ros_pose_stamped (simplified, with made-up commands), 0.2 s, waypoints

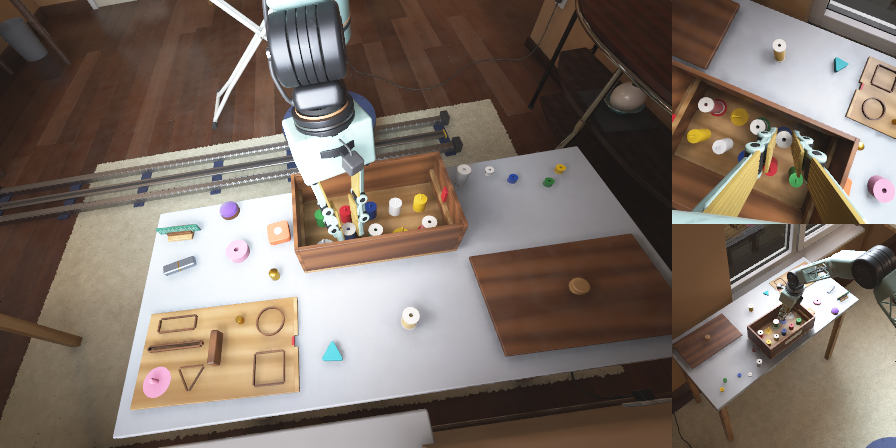R 1016 -14 819, 18 4 -98, 24 -97 0, 28. Camera 1353 -27 1363, -54 -2 -84, 13 99 -10
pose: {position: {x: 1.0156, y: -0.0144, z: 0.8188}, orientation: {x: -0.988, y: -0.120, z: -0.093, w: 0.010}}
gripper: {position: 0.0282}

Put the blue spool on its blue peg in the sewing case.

pose: {position: {x: 1.0157, y: -0.0144, z: 0.8068}, orientation: {x: -0.988, y: -0.120, z: -0.094, w: 0.010}}
gripper: {position: 0.0208}
